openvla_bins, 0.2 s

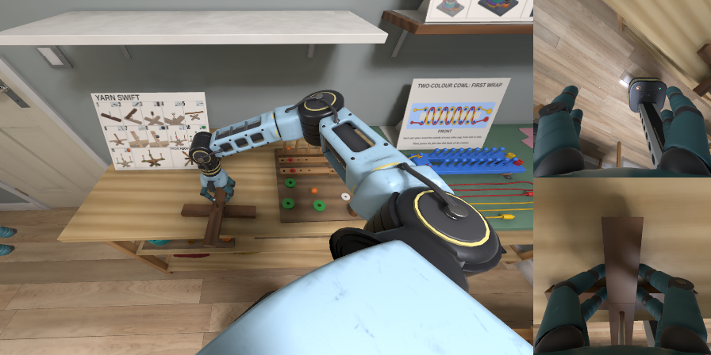R -167 61 650, 0 63 78, 100 0 -1, 34, tips 19 -25 130, 19 25 131, -19 24 131, -19 -25 131. L -498 136 277, 0 63 77, 80 -46 38, 112, tips 19 66 131, 19 -66 131, -19 -66 131, -19 66 131. Base. Head -37 51. Camera 584, 0 -63 -78

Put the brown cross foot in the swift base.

128 130 131 128 128 128 42 128 128 128 128 128 128 128 128 128 128 128 128 128 128 128 128 128 128 255 128 128 128 128 128 128 128 128 128 128 128 128 128 128 128 128 128
